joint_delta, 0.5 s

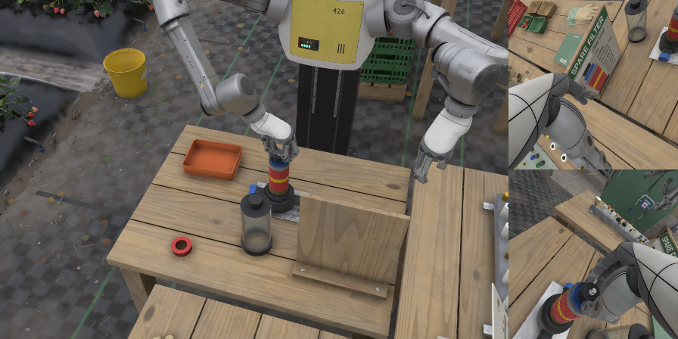R joints 114 50 -130 106 -7 23 96, 550 -27 212, 0 0 -100, 2 100 0, 25, tips 15 30 134, 26 71 135, 6 70 134, -11 44 68. L joints 64 71 -32 107 92 -103 19, 591 363 351, -33 22 -92, -80 44 40, 104, tips 9 10 133, 26 -112 135, 6 -113 135, -11 -43 72. Torso joints 718. Base. Camera 1483 216 1186, -65 -22 -73, -30 95 -2

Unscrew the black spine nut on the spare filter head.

R436380584247402968127485t501518496i499490498m500494498r500501494 L500501501501501500501500t500500500r500500500 B500500500
